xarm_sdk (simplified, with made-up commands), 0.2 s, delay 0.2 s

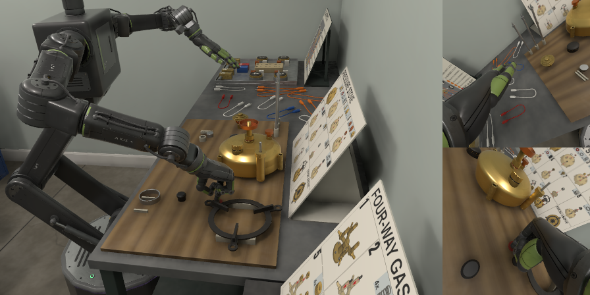R 457 -477 23, 0 0 -100, 88 48 0, 0, tips 21 44 80, 17 47 124, 6 44 75, -10 40 66, -22 39 60. L 439 138 185, -5 1 -100, -98 19 5, 29, tips 55 -104 74, 27 -143 97, 5 -153 102, -17 -145 97, -40 -123 85. Base. Camera 492 -1297 601, -2 89 -46, 100 -1 -5
right.set_servo_cartesian([456.9, -477.1, 23.3, -179.9, 0.1, 118.5])
right.set_gripper_position(0)
right.move_thumb(20.6, 43.8, 80.3)
right.move_index(17.3, 46.9, 124.2)
right.move_middle(5.9, 44.0, 74.7)
right.move_ring(-10.3, 40.4, 66.2)
right.move_little(-22.3, 38.5, 60.0)
left.set_servo_cartesian([439.5, 138.2, 184.9, 177.3, 0.0, -101.2])
left.set_gripper_position(261)
left.move_thumb(55.3, -103.8, 74.3)
left.move_index(26.6, -143.2, 97.1)
left.move_middle(4.7, -153.3, 101.6)
left.move_ring(-17.3, -144.7, 97.4)
left.move_little(-40.1, -122.6, 84.7)
base.move(0.0, 0.0, 0.0)

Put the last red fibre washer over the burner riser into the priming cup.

right.set_servo_cartesian([452.0, -462.8, 21.1, -179.7, 0.0, 118.6])
right.move_thumb(21.3, 44.5, 80.6)
right.move_index(16.5, 47.8, 124.6)
right.move_middle(5.9, 43.9, 74.6)
right.move_ring(-10.3, 40.4, 66.1)
right.move_little(-22.0, 38.4, 60.1)
left.set_servo_cartesian([439.6, 138.0, 184.8, 177.3, -0.1, -101.2])
left.set_gripper_position(257)
left.move_thumb(55.0, -104.2, 74.4)
left.move_index(26.7, -143.3, 97.2)
left.move_ring(-17.3, -145.0, 96.8)
left.move_little(-40.1, -122.6, 84.6)
